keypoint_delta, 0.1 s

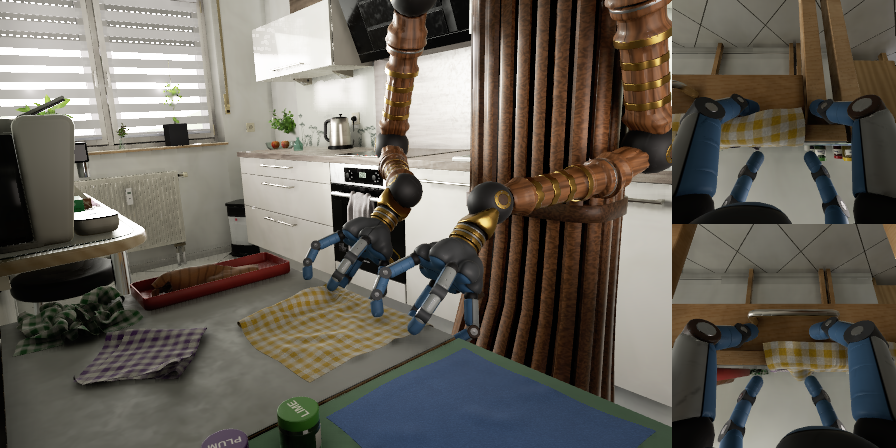R -24 345 914, -61 64 -46, 6 -54 -84, 103, tips 0 -62 179, 61 0 179, 0 61 179, -61 0 179. L 105 346 712, -61 65 -45, 79 54 -29, 101, tips 0 62 178, 60 0 179, 0 -59 178, -60 0 178. Base. Camera 1100, -1 22 98, 100 5 0

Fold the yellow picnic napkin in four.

R501497501501495491500506509t500506499i491500499m500492499r509500499 L502496501497499502504503499t500499500i498500500m500502500r502500500 B500500500
